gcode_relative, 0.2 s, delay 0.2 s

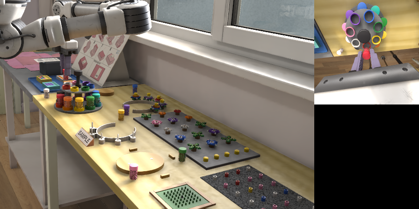R 429 266 141, 0 0 -100, 30 -95 0, 21. Base. Camera 256 -1178 488, 33 89 -31, 94 -33 5

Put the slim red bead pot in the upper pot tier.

G91 G1 X0.2 Y0.1 Z-2.3 A0.0 B0.0 C0.0 S16.3
